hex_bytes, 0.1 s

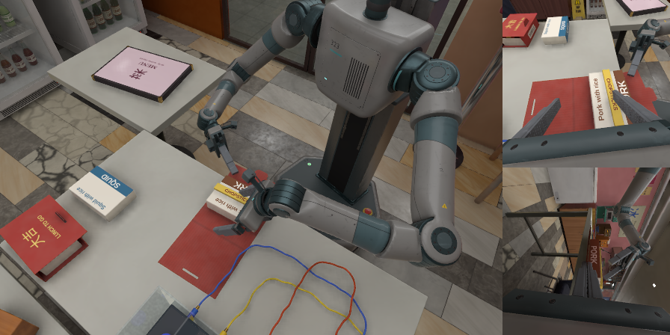R -57 917 701, 43 9 -90, -9 -99 -14, 0. L -55 829 491, -52 78 34, 50 -4 87, 128. Base. Camera 922, 0 79 62, 100 0 0

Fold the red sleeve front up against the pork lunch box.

7F181680485A7FE874FFF8197A380B7FC80D7F4000800800800
